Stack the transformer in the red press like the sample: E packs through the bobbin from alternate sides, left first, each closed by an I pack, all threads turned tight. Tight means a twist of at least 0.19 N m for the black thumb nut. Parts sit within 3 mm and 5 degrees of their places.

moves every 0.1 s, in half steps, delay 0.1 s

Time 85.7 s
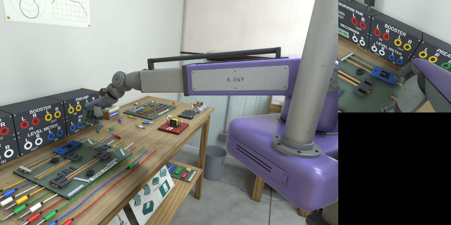C518 R424587449488595473410501543036t515509622i515585623m506536586r492531578l482532570e479535444

R417498418
R419496417503500501500
R416496416503500501500
R416498416
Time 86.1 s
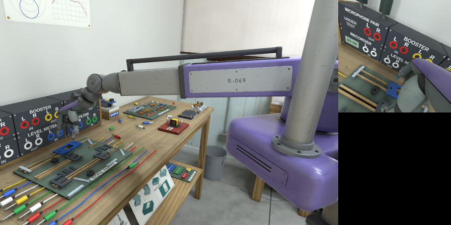C518 R406587433488596474410501543036t515509622i515585623m506536586r492531578l482532570e463535430

R416498416502500499500
R426510425
R436528436503500501500
R456550456
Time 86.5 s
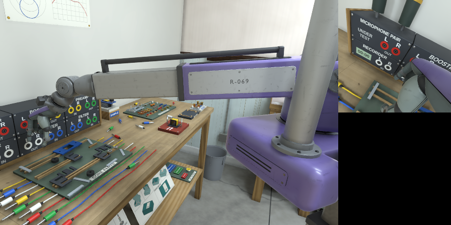C518 R389587417489596476410501543036t515509622i515585623m506536586r492531578l482532570e446536416

R476564475
R492566490
R499556498
R502536499
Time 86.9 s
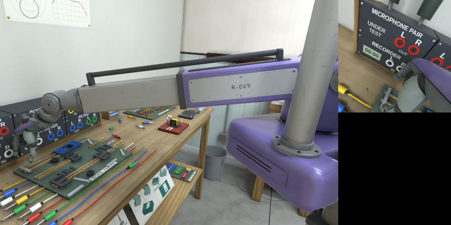C518 R383599411489597477410500543036t515509622i515585623m506536586r492531578l482532570e440546411

R503514501
hold
hold
hold
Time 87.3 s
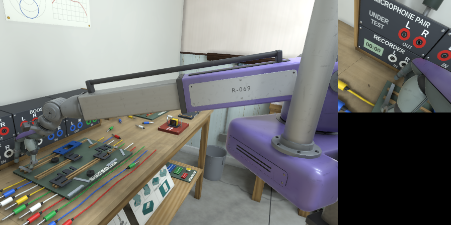C518 R383604411488597477410500543036t515509622i515585623m506536586r492531578l482532570e440550411

R501510502
R501522502500502500500
R501528502
R503522501
R503512501
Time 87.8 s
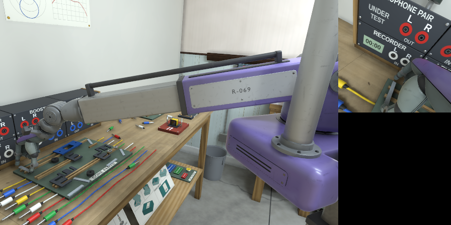C518 R383607411488597477410500544036t515509622i515585623m506536586r492531578l482532570e440554411

hold
hold
Rt500501500i500498500
Rt500505500i500495500
Ri500495500
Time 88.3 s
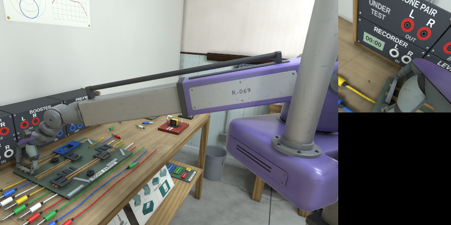C518 R383609411488597477410500544035t515509622i515584623m506536586r492531578l482532570e440555411

Rt500504500i500493500
Rt500499500i500496500
Rt500505499i500492500m500499498r500500498l501500499
R503496501t500509499i500490500m500498496r500499496l501499496
R503482501m500498496r500499496l502499496
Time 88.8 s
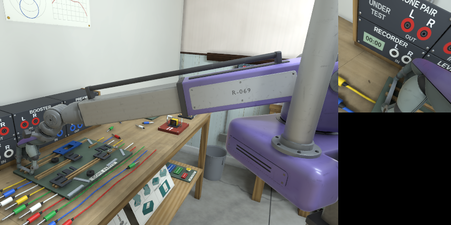C518 R383609411488597477410500544031t515511622i515579623m506536585r492531577l482532569e440555411

R503466501t501510499i501489500m500498496r500499496l502499496
R500458500m500498496r500499496l502500496
R500462500t500509499m500499496r500499496l501499496
R502478499i501489499m500499496r500499496l501499496
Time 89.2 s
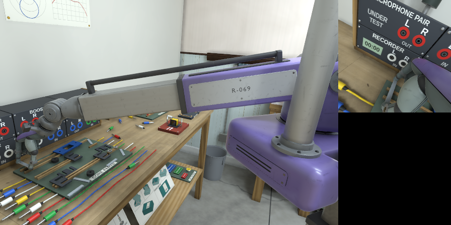C518 R383603412488597477410500544029t515512622i515579623m506533580r492530573l484531563e440551411

Rm500499496r500499496l500499496
Rm500499496r500499496
Rm501499496r500499496
Rm501500496r500500496l500501499
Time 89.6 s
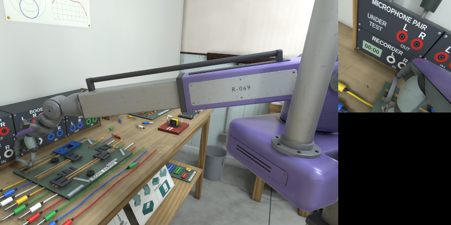C518 R383602412488597477410500544028t515512622i515579623m507532575r492528568l483530559e440549411

R505484502500502500500
R509462507500506500500
R527448522500518500500m500501498r500500497l501500499
R552448545500536500500
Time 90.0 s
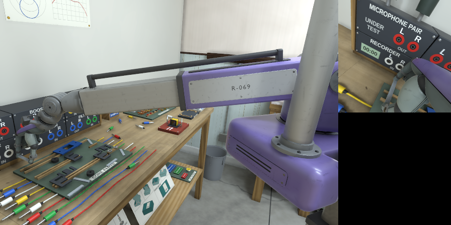C518 R384597412488597477411500546028t515512622i515579623m507532572r492529566l483531557e441546411

R576462564500552500500
R587478575500560500500
R591492580500564500500
R591498580501564497500
